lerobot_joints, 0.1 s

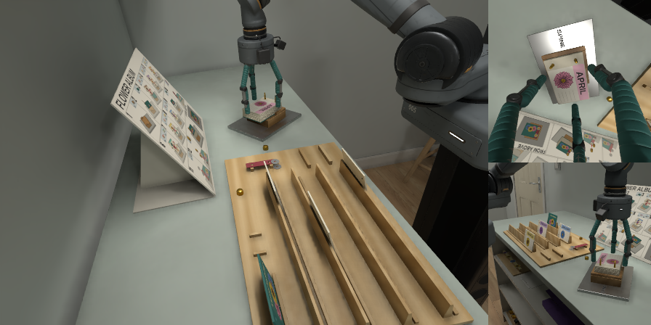R joints -21 80 47 73 -20 70 -144, 445 -329 73, 0 -1 -100, -92 40 0, 98. Torso joints 750. Camera 606 514 461, -9 -81 -58, -98 17 -9
{"j1.pos": -21.4, "j2.pos": 79.5, "j3.pos": 47.3, "j4.pos": 73.3, "j5.pos": -19.6, "j6.pos": 69.7, "j7.pos": -143.5, "grip.pos": 77, "t1.pos": 749.8}

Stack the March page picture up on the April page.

{"j1.pos": -21.4, "j2.pos": 79.5, "j3.pos": 47.3, "j4.pos": 73.2, "j5.pos": -19.6, "j6.pos": 69.7, "j7.pos": -143.5, "grip.pos": 77, "t1.pos": 749.8}
